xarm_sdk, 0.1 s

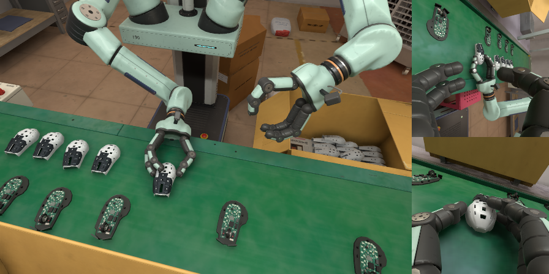R 750 150 24, 98 18 -12, 20 -96 19, 42, tips 0 -35 177, 15 20 175, -15 39 178. L 679 372 200, 44 -70 -57, 5 -61 79, 54, tips 0 39 163, 15 -37 165, -15 -38 165. Camera 1076 322 582, -64 -12 -76, -22 98 2
right.set_servo_cartesian([750.1, 150.0, 24.4, 121.2, -77.2, 69.9])
right.set_gripper_position(233)
right.move_thumb(0.0, -34.8, 176.5)
right.move_index(15.2, 20.0, 174.6)
right.move_middle(-15.2, 39.0, 178.5)
left.set_servo_cartesian([678.9, 371.9, 200.1, 125.6, -13.3, 22.6])
left.set_gripper_position(301)
left.move_thumb(0.0, 38.9, 163.0)
left.move_index(15.2, -37.5, 164.9)
left.move_middle(-15.2, -37.7, 164.8)

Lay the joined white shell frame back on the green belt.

right.set_servo_cartesian([750.9, 149.9, 19.7, 121.5, -77.2, 69.6])
right.set_gripper_position(153)
right.move_thumb(0.0, -21.3, 173.9)
right.move_index(15.2, 20.3, 174.8)
right.move_middle(-15.2, 17.3, 173.3)
left.set_servo_cartesian([678.6, 372.2, 200.3, 125.7, -13.2, 22.5])
left.set_gripper_position(303)
left.move_thumb(0.0, 39.0, 163.0)
left.move_index(15.2, -37.4, 164.4)
left.move_middle(-15.2, -37.5, 164.2)
